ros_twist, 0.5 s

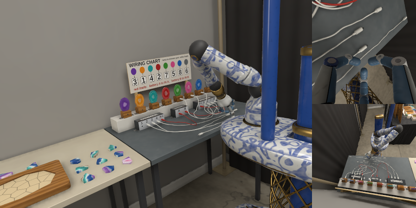R 359 -166 877, -1 -56 -83, -87 -41 29, 21, tips 0 -18 132, 17 10 132, -16 9 133. Base. Camera -491 943 1347, 81 -52 -26, -56 -82 -11

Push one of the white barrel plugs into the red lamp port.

twist: {linear: {x: 0.022, y: -0.047, z: -0.070}, angular: {x: 0.01, y: -0.01, z: -0.02}}
gripper: {position: 0.013}
thumb: {thumb_x: 0.000, thumb_y: 0.007, thumb_z: -0.004}
index: {index_x: -0.011, index_y: -0.006, index_z: -0.006}
middle: {middle_x: 0.013, middle_y: -0.007, middle_z: -0.005}
cmd_vel: {linear: {x: 0.000, y: 0.000}, angular: {z: 0.000}}
